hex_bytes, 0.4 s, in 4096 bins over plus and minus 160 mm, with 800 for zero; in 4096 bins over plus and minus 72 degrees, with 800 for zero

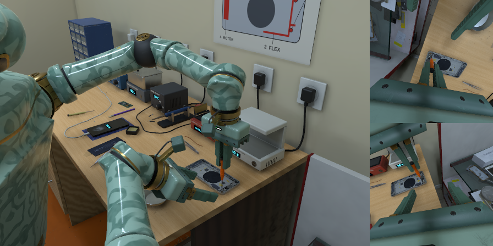R 28 447 549, 73 56 39, 48 -1 -88, 80. L 87 438 628, 0 100 0, -71 0 70, 10. Base. Camera 529, -1 46 89, 100 2 0

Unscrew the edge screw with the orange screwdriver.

8008008008008008004567FE80E8207F58042D4FFF800800800
